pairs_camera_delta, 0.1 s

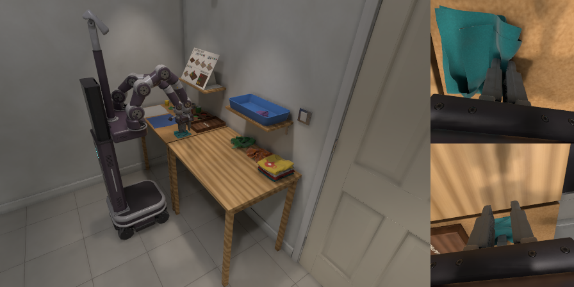R -218 -109 1827, -7 81 58, -84 27 -47, 27. L -294 -105 2033, 1 89 45, -50 -38 78, 9. Base. Camera 951, 2 -86 -50

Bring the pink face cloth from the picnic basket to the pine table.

R: position x=+0 y=+0 z=+0 | L: position x=+2 y=-10 z=-9 rotation rx=+1.0 ry=-0.7 rz=+0.2 grip=-4
